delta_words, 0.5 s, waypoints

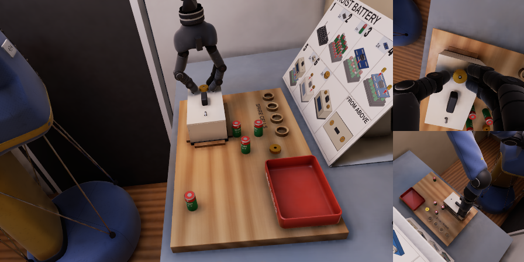R -41 395 676, 0 100 1, 98 0 22, 28, tips 0 -26 176, 15 24 178, -15 25 178. Base. Camera 515, -9 64 76, 99 15 0

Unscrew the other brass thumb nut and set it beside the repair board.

R down 1 near 1 tipaway 0 close 13t500508499i500491499m500492499 B500500500
